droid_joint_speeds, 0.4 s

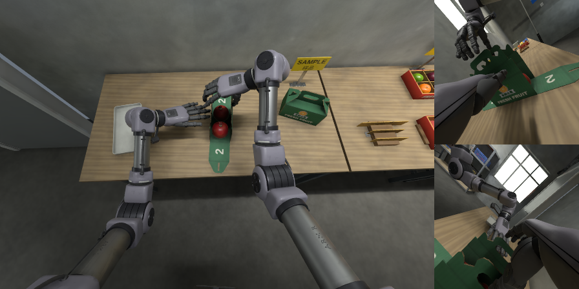R joints 46 -14 73 46 -105 -73, 597 8 194, 8 30 -95, -16 95 28, 95, tips 15 -6 124, 26 104 125, 5 104 125, -16 104 122, -39 100 105. L joints 21 5 91 54 -83 -58, 561 140 63, 14 -30 -94, -40 86 -33, 29, tips 55 -104 74, 30 -143 98, 5 -153 102, -20 -145 98, -44 -122 86. Torso joints 457. Base. Head 3 69. Camera 216 3 744, 36 2 -93, 5 -100 0

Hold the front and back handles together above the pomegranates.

[0.09, -0.09, -0.28, -0.34, -0.01, -0.19, 0.13, 0.000, 0.015, 0.002, -0.001, -0.007, 0.003, 0.000, -0.004, 0.002, 0.003, -0.014, 0.000, 0.001, -0.010, 0.005, 0.00, 0.00, 0.00, 0.00, 0.00, 0.00, 0.70, 0.000, 0.000, 0.000, 0.000, -0.001, -0.001, 0.000, 0.000, 0.000, 0.000, 0.000, 0.000, 0.000, 0.000, 0.000, 0.000, 0.000, 0.000, 0.000, 0.00, 0.00]
